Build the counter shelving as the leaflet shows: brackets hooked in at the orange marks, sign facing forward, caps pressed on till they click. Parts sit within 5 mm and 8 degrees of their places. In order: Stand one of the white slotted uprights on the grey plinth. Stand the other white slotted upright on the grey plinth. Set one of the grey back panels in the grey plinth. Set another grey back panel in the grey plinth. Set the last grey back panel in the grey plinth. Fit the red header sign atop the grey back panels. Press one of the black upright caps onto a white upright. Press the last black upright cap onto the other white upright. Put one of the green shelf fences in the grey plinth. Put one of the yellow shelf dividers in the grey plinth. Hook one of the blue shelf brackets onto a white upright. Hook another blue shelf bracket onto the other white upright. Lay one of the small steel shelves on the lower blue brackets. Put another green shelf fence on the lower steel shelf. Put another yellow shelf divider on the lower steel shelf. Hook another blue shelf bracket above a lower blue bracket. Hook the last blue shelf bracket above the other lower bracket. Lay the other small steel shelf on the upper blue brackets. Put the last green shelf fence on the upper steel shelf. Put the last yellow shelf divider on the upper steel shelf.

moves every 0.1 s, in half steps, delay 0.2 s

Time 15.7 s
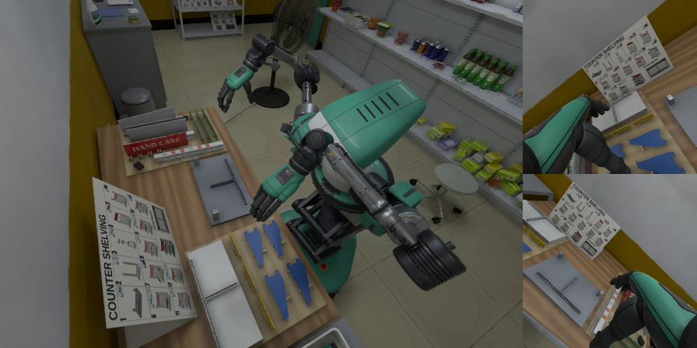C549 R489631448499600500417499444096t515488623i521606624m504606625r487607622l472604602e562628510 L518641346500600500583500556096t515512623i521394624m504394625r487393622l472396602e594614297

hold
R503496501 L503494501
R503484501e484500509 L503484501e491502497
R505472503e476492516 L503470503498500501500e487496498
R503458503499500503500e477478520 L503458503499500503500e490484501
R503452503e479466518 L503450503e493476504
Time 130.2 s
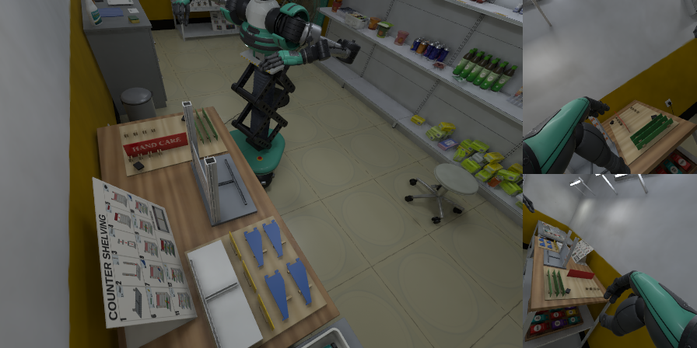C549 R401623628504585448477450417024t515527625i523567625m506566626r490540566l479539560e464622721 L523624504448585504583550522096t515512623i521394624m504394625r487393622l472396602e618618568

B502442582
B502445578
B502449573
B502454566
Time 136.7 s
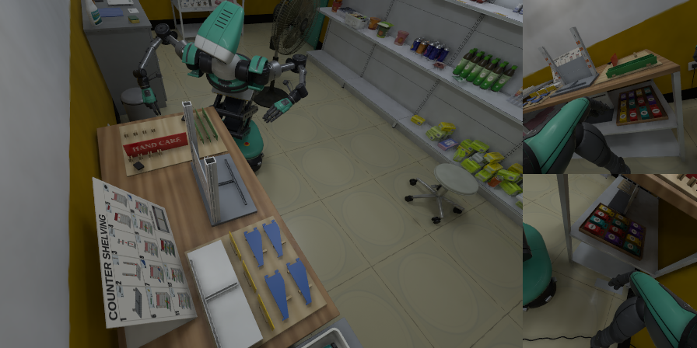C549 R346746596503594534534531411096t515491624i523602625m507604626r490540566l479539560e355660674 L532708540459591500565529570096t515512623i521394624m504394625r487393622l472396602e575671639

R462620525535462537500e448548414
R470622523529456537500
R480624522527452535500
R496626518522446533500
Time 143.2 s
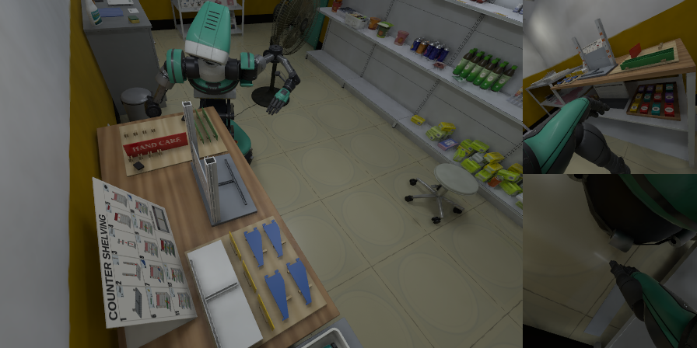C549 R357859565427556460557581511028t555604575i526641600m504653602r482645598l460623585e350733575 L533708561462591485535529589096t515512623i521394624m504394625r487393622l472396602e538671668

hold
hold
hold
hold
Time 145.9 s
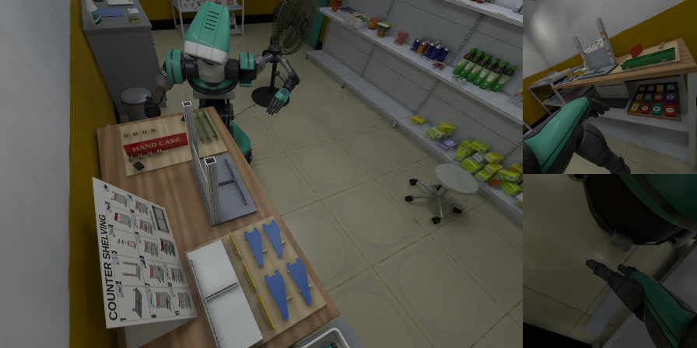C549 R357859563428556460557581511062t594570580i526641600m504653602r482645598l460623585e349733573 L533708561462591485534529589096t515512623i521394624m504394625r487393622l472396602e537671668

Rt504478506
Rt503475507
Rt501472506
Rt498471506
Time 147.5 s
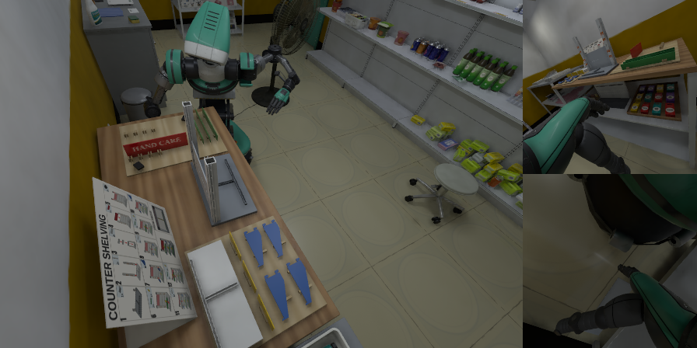C549 R357859563428556460557581511096t569488611i526641600m504653602r482645598l460623585e349733573 L533708561462591485534529589096t515512623i521394624m504394625r487393622l472396602e537671668

Rt484499505
Rt483500505
Rt483500504
Rt482500503
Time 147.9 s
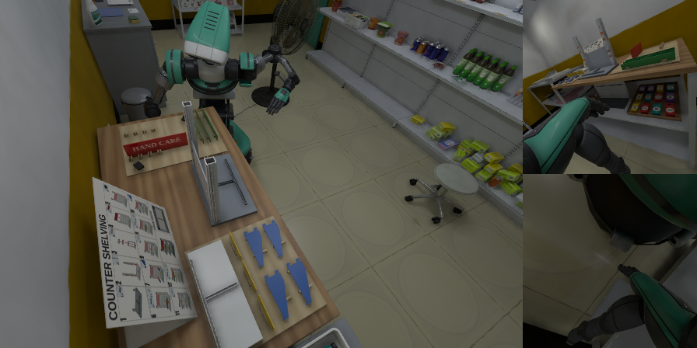C549 R357859563428556460557581511096t548486619i526641600m504653602r482645598l460623585e349733573 L533708561462591485534529589096t515512623i521394624m504394625r487393622l472396602e537671668

Rt483501502
Rt484501501
Rt487501500
Rt492501500
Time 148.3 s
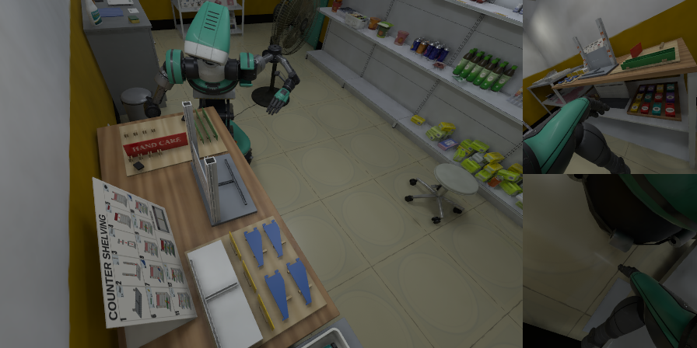C549 R357859563428556460557581511096t526487623i526641600m504653602r482645598l460623585e349733573 L533708561462591485534529589096t515512623i521394624m504394625r487393622l472396602e537671668

hold
hold
hold
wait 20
B501501500
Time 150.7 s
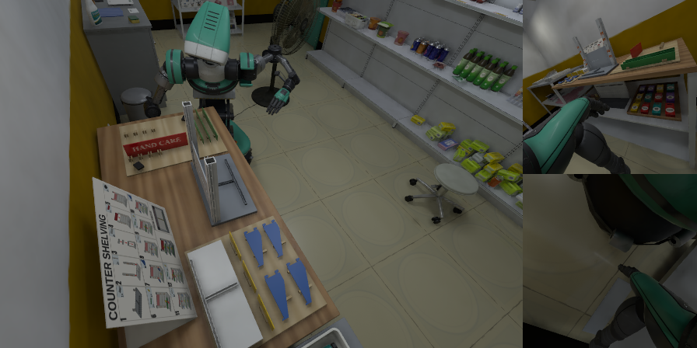C549 R357859563428556460557581511096t515488623i526642599m504653602r482645598l460623585e349733573 L533708561462591485534529589096t515512623i521394624m504394625r487393622l472396602e537671668

hold
hold
hold
hold
hold
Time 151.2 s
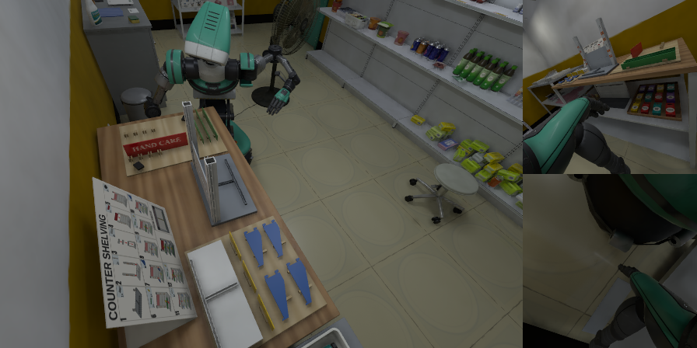C549 R357859563428556460557581511096t515488623i526642599m504653602r482645598l460623585e349733572 L533708561462591485534529589096t515512623i521394624m504394625r487393622l472396602e537671668

hold
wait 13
B497498503
B489492512
B482486520
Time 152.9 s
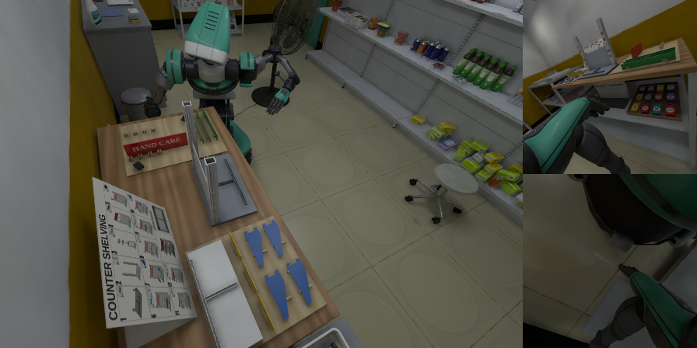C549 R357859563428556460557581511096t515488623i526642599m504653602r482645598l460623585e349733572 L533708561462591485534529589096t515512623i521394624m504394625r487393622l472396602e537671668

B481485520
B489490512
B498489510
B506478518
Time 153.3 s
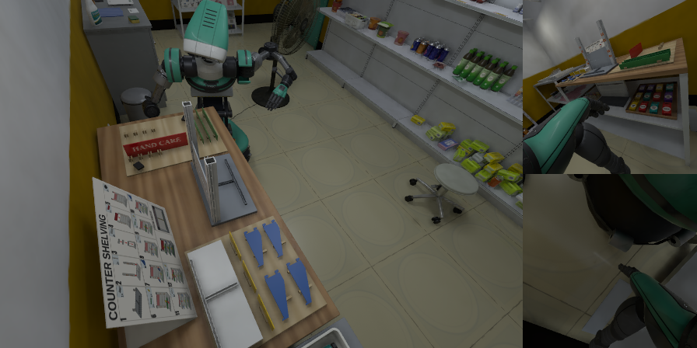C549 R355859565430556456556581514096t515488623i526642599m504653602r482645598l460623585e347733574 L530707572463591483530530591096t515512623i521394624m504394625r487393622l472396602e531671677

B510463529
B513453536
B513451537
B512458533
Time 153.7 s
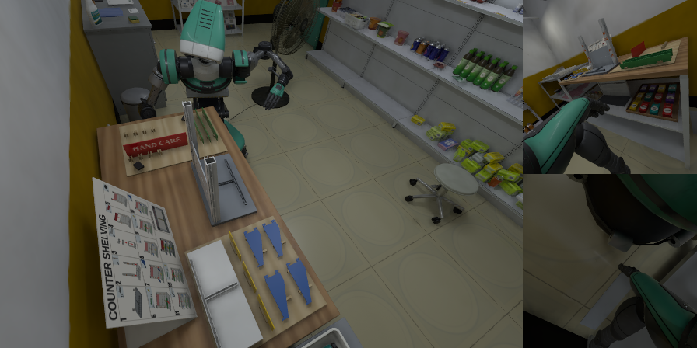C549 R350859556432556452555582517096t515488623i526643598m504653602r482645598l460623585e342733567 L525708573463591481524529592096t515512623i521394624m504394625r487393622l472396602e520671680

B508471524
B504486511
hold
hold
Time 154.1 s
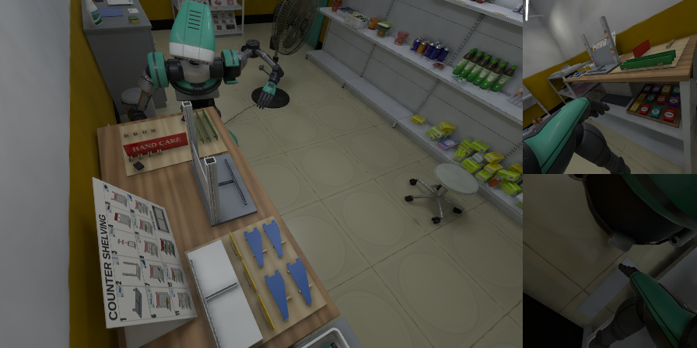C549 R343859543437556447554581522096t515488623i526643598m504653602r482645598l460623585e334733552 L516707574466591478517529594096t515512623i521394624m504394625r487393622l472396602e501671680

hold
hold
hold
hold
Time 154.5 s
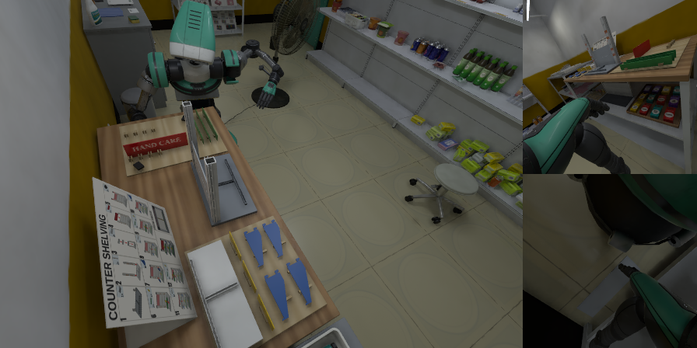C549 R343859543436556447554581522096t515488623i526643598m504653602r482645598l460623585e333733551 L516708574465591478517529594096t515512623i521394624m504394625r487393622l472396602e500671680

R502502499
R516512497499502498500
R530522496501502496500
R540528495503502495500
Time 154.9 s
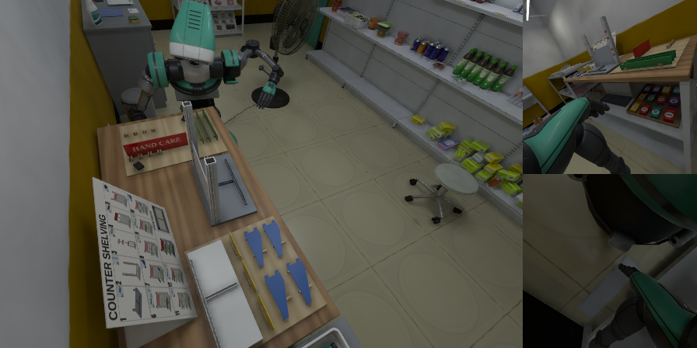C549 R343859543436556447554581522096t515488623i526643598m504653602r482645598l460623585e333733551 L516708574465591478517529594096t515512623i521394624m504394625r487393622l472396602e500671680

R540530495503504495500
R542532494500504494500
R540532493500502494500
R534534495501502496500
